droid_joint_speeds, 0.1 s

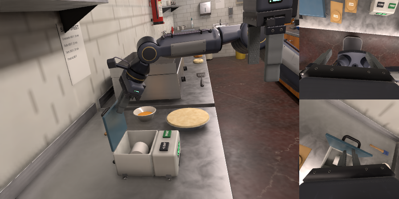R joints -16 51 -3 43 -27 58 -14, 741 -124 222, 56 0 -83, 43 -85 29, 16. L joints -49 12 -15 68 -14 111 31, 361 112 395, 0 0 -100, 0 -100 0, 110. Torso joints 528. Camera 471 542 507, 22 -91 -35, -97 -19 -13

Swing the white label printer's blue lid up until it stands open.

[0.00, 0.00, 0.00, 0.00, 0.00, 0.00, 0.00, 0.86, 0.00, 0.00, 0.00, 0.00, 0.00, 0.00, 0.00, 0.00, 0.000]
